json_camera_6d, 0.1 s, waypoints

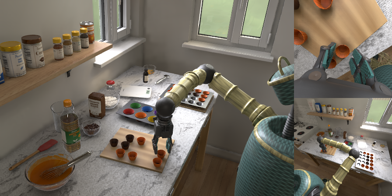R 72 242 1327, -4 88 48, 98 -5 17, 52. Base. Camera 913, 4 -88 -48
{"arm": {"position": [0.072, 0.242, 1.327], "rotation": [-0.173, -0.477, 0.862, 0.984, -0.047, 0.171], "gripper": 0.052}, "base": [0.000, 0.000, 0.000]}

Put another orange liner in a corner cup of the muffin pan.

{"arm": {"position": [0.072, 0.242, 1.329], "rotation": [-0.165, -0.476, 0.863, 0.985, -0.042, 0.165], "gripper": 0.052}, "base": [-0.001, 0.000, 0.000]}
